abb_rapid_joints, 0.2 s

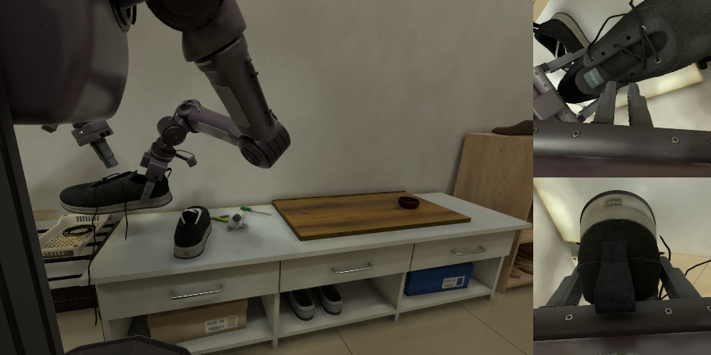R joints 26 31 -34 99 -74 -35 21, 489 -74 568, 24 42 -88, -97 0 -26, 81. L joints 84 32 -92 94 -65 3 110, 499 20 652, 3 -38 -93, 67 69 -26, 13. Torso joints 471. Base. Camera -331 -235 808, 93 -25 -25, -25 -97 2
T_ROB_R: MoveAbsJ [26.5,31.4,-33.9,98.6,-73.6,-35.4,21.1], vmax, fine, tool0;
T_ROB_R: g_MoveTo 81.2;
T_ROB_L: MoveAbsJ [83.9,31.9,-92.0,93.9,-64.9,3.4,109.5], vmax, fine, tool0;
T_ROB_L: g_MoveTo 13.4;
Set_torso [471.4];
Set_base [0.0,0.0,0.0];

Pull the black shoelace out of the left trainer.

T_ROB_R: MoveAbsJ [26.2,31.6,-33.6,98.8,-73.4,-35.0,20.9], vmax, fine, tool0;
T_ROB_R: g_MoveTo 71.4;
T_ROB_L: MoveAbsJ [85.1,30.5,-93.8,91.5,-64.6,6.5,96.1], vmax, fine, tool0;
Set_base [-0.1,-0.2,0.0];
